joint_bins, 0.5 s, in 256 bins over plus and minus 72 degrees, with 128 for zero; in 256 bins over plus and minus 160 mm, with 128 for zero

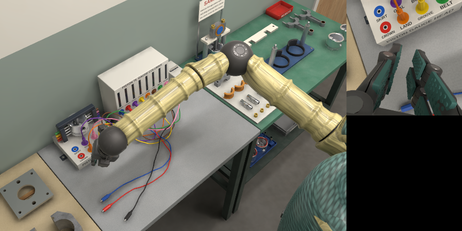R joints 110 3 77 87 -99 -79 -44, 794 236 107, 48 -5 -87, -69 -64 -34, 20. Torso joints 470. Camera 132 654 1174, 41 -52 -75, -78 -63 0

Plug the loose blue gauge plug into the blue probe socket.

120 127 138 118 165 116 186 46 128
